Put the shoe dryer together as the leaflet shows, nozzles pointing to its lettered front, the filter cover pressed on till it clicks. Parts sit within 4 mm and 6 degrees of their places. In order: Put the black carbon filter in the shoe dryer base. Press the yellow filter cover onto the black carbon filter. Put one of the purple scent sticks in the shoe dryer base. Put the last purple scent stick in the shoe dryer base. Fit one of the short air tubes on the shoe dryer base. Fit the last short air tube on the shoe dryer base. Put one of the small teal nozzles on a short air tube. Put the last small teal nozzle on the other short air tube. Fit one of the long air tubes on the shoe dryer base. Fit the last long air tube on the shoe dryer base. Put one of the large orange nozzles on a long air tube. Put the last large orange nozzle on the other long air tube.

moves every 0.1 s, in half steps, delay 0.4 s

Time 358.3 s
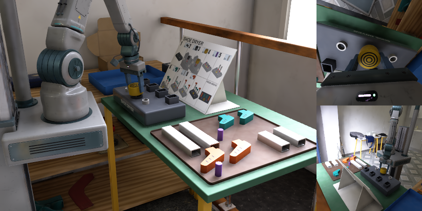C522 R473620591509599509425501566061e444487547

R501504503499500502500
R501504503496500505500
R502504501493500506500
R502504501492500508500
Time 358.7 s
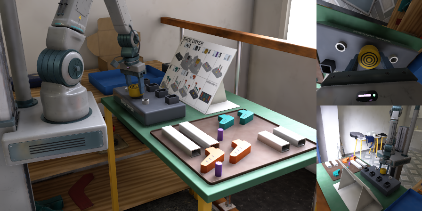C522 R473622592509599509425501566061e445488548

R502504501492500508500
R500506500493500506500
R500508500494500504500
R500508500
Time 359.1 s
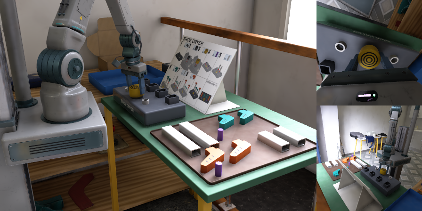C522 R474622592506600506425501566061e447489549

R500508500
R501506498
R500504500
R500504500
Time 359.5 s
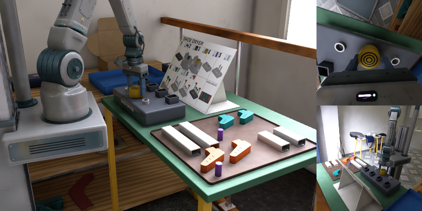C522 R474624592501600500425501566061e449491551

hold
hold
R500506500
R500508500500500500500
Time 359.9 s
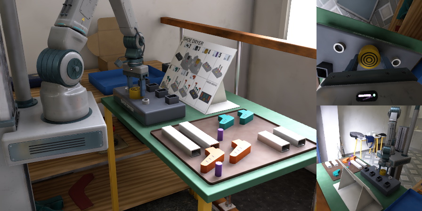C522 R474625592501600500425501566061e450492551

R500512500
R500516500
R500520500
R500522500
R500520500
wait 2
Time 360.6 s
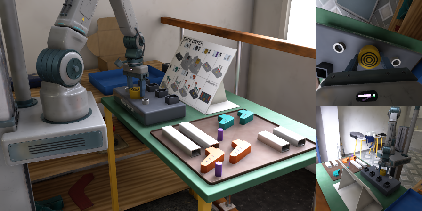C522 R474625592501600500425501566061e450492552

R500512500
R500506500
R500500500
R500494500
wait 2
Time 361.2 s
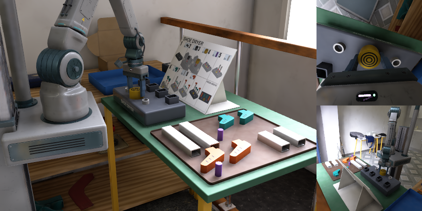C522 R474625592501600500425501566061e450492552

hold
R500500500
hold
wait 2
R500500500500500500517
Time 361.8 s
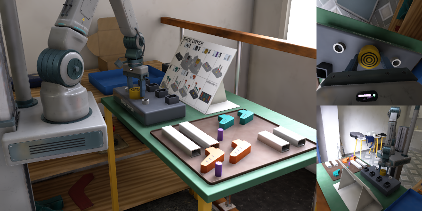C522 R474625592501600500425501566061e450492551

hold
hold
hold
R499492497
R500476500
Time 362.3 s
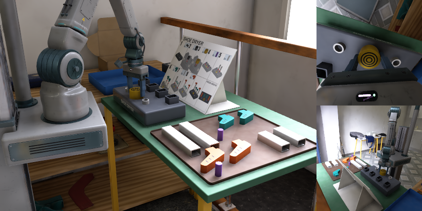C522 R474625592501600500425500566075e450492551

R500462500
R501454498
R511454489500506500500
R528458475497514501500
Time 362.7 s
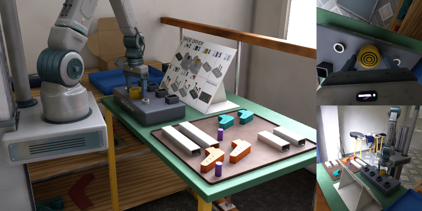C522 R474624592501600500425501566078e450492551

R546470457495524502500
R566482436493536501500
R581492421493546501500
R588502413495550502500
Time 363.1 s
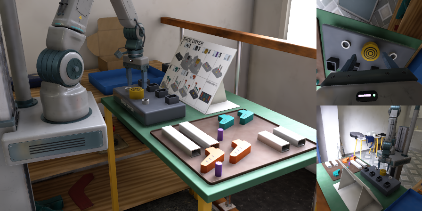C522 R475614590501600500427501568078e447487545

R589512411496548500460
R589518411496546500500
R588520413496544498500
R590522414498544499500
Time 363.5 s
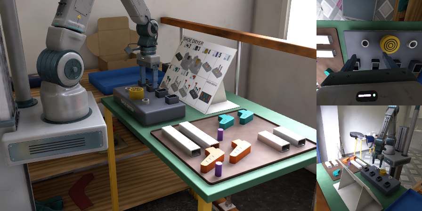C522 R490611576499600496449503586078e449485539

R588524413500544500500
R588526413501546498500
R588526413502548496500
R587526415502550496500
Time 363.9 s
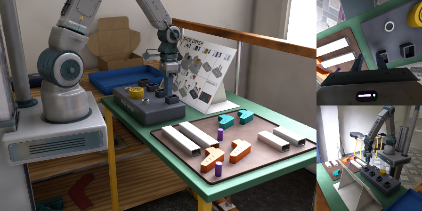C522 R509615557497600494481505598038e459488536

R587524415502550496500
R586522419502550494500
R581518425503548493500
R567514437502540494500
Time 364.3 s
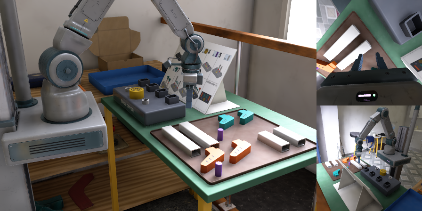C522 R528620539496600496516504599038e472494533

R552512453502528496500
R531512472502514496500
R516512487501506498500
R504508495
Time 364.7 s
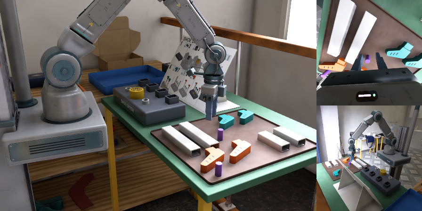C522 R546625522498600499550502586038e485502528

R501504498
R500502500
hold
hold
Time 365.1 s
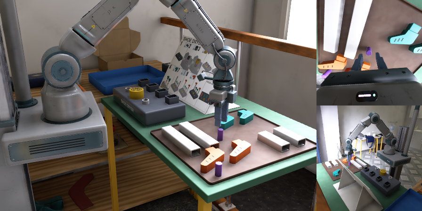C522 R552627517500600500559500581038e490506525

hold
R498512499
R499524497
R499534497
R499536497
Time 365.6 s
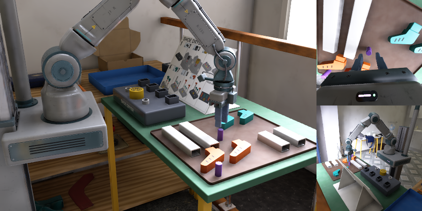C522 R552628517500600500559500581038e491507525

R499532497
R500526500501500498500
R500516500
R498508499500500500475
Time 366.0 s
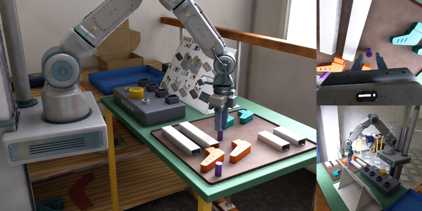C522 R552632516500600500559500581038e493509525

hold
R500500500
hold
R500498500
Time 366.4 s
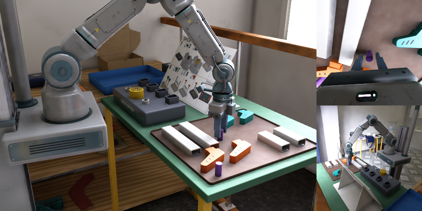C522 R552638516500600500559500581038e495512524

R500484500500500500493
R499466502500498500504
R493450506500496500500
R483442515500490500500
R462440534499476502500
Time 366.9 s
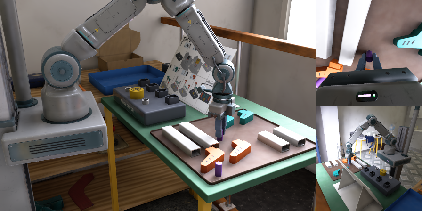C522 R552638516500600500559500581019e495512524

R441442553498464504500
R423454570498458506500
R413468579497456507500
R409480583499458508500
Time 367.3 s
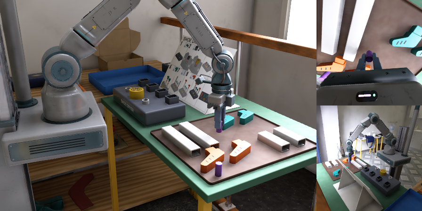C522 R550629517500600500556500583019e490506524

R406488584499460508500
R405492582501462509500
R405494582501462509500
R404494579501462509500
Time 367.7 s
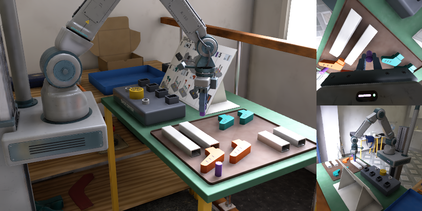C522 R535619531497600498529502596019e477495528

R401494580502462510500
R403492577503462508500
R411492569503462508500
R424492557501468507500e466494518
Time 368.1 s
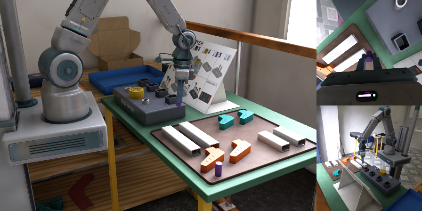C522 R514617549492600496500504600019e466490533

R440496544502476505500
R460502529501486503500
R481506514501492503500
R493508506
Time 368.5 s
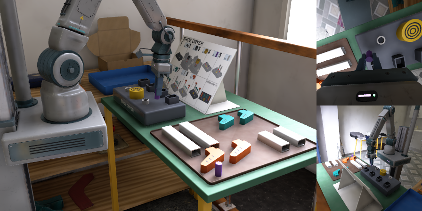C522 R494615565488599495471501596019e458487536

R499506502500500500500
hold
hold
hold
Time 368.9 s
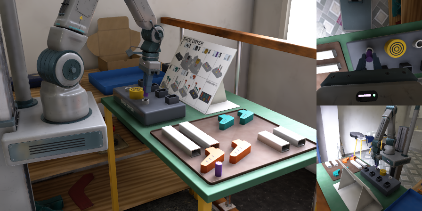C522 R485615572486599494459500591019e454487539

R501502498
R499506497
R499510497
R500510500
R500510500
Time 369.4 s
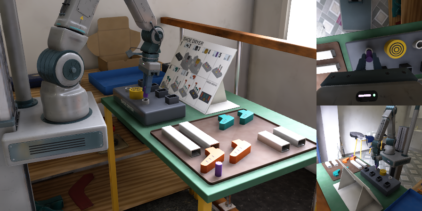C522 R485616572486599494459500591019e455488540

R500510500
R501508498
R500504500503500499500
R502502501503500497500
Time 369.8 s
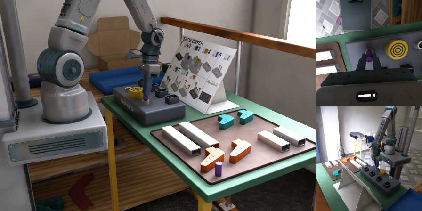C522 R485618572486599494459500591019e456488541

R500502500503500493500
R500502500505500489500
R500502500505500487500
R498502499505500487500
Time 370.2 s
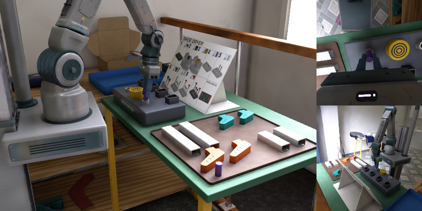C522 R485619572486599495459499591019e456489541

R498504499505500489500
R498506499504500491500
R498508499
R498510499
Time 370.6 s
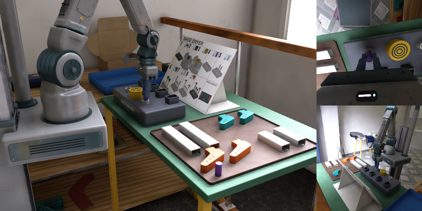C522 R484620572494600498459499591019e454488541

R501512498500500500500
R500510500
R500506500
hold
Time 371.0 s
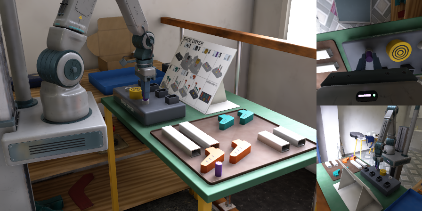C522 R484621572500600500459500591019e452487541

R500502500
hold
hold
R500502500500500500519
hold
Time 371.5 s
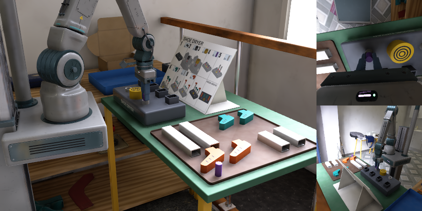C522 R484623572500600500459500591019e453488542

hold
hold
R500492500
R500476500
R501462498
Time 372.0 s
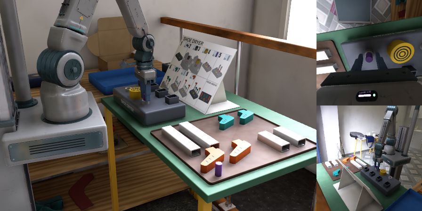C522 R484623572500600500459500591038e453488542

R505462493500502500500
R511472485500506500500
R521490465497512501500
R533504442497522503500
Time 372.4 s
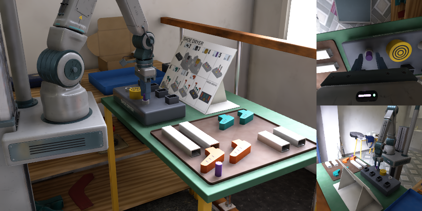C522 R484620572500600500459500591038e452487541

R544516421494534504500
R553520405493542506500
R557520396493546506500
R559520390494548504500
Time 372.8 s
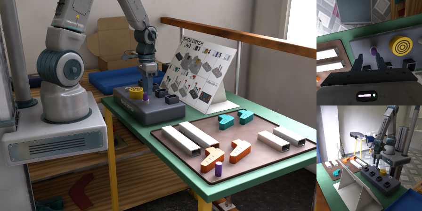C522 R487616567500600499465500594038e449484536

R558518388496548500500
R556516387496548500500
R556512387496548498500
R556510387497548497500
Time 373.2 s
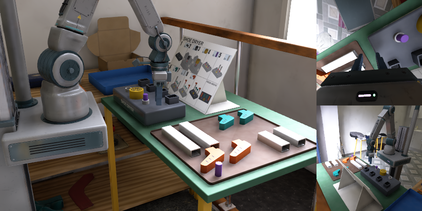C522 R498620546495600496496504600038e457486533

R554506386499548497500
R552504385500548496500
R552504385500546496500
R550504385500546496500
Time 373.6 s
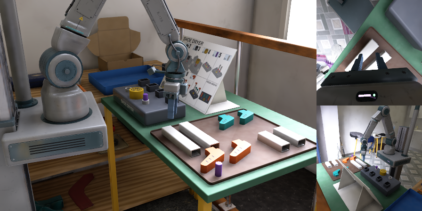C522 R510623522493600496532506595038e468489526

R550504385500546494500
R550504385500546494500
R549504388500544494500
R546506396500538494500
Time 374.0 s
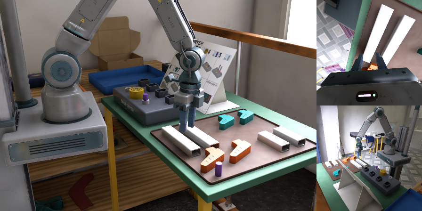C522 R522624497494600498563505578038e477492517

R539508412500530496500
R530508434499520497500
R519508460499510497500
R508508480501504498500
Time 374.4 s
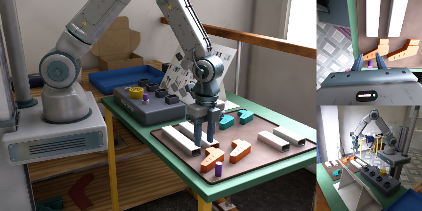C522 R532625473498600500585502552038e485498506

R503508493
hold
hold
hold
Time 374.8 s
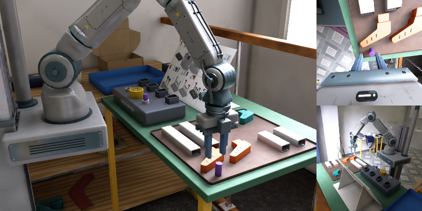C522 R538627460500600500591500541038e491504499

hold
R506514500
R512526498
R510536498
R507538499
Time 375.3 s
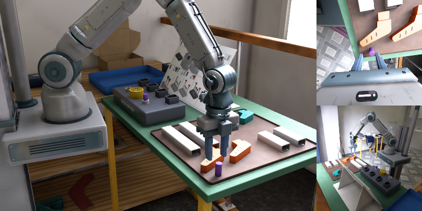C522 R538628460500600500591500541038e492504498

R503534499
R503526499
R500516500
R500508500498500499475
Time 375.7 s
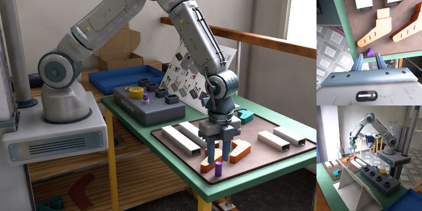C522 R540632460500600500591500541038e495508497

hold
hold
hold
R500496500
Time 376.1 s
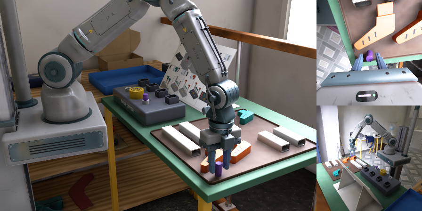C522 R540638460500600500591500541038e497511495

R500482500500500500493
R499466502500500500504
R494456508
R491452522499496502500
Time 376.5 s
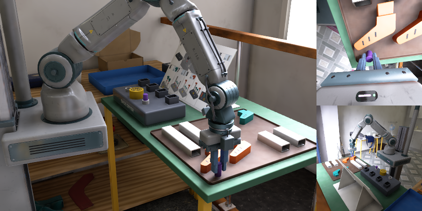C522 R540639460500600500591500541019e498512496

R482454549499488502500
R470458576499480502500
R463462599499470502500
R457466612499464502500
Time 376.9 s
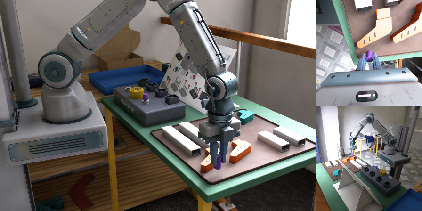C522 R539631461500600499591500541019e495508497

R456472616499460502500
R453476617498460504500
R453478617498462504500
R454478620499462502500
